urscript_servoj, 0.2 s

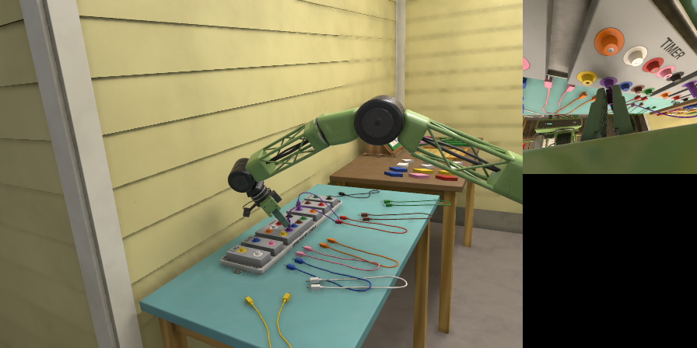R joints -10 59 58 -19 92 149, 996 79 878, -40 -40 -83, 70 -71 0, 11. Torso joints 554. Base. Camera 367 1145 1400, 54 -80 -26, -84 -54 -8
servoj([-0.1675, 1.0336, 1.0126, -0.3308, 1.5974, 2.6042])
rq_move(229)
set_torso([0.554])
set_base([0.000, 0.000, 0.0000])

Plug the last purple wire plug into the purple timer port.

servoj([-0.1676, 1.0329, 1.0149, -0.3279, 1.5909, 2.6043])
rq_move(255)
set_base([0.000, 0.000, 0.0003])
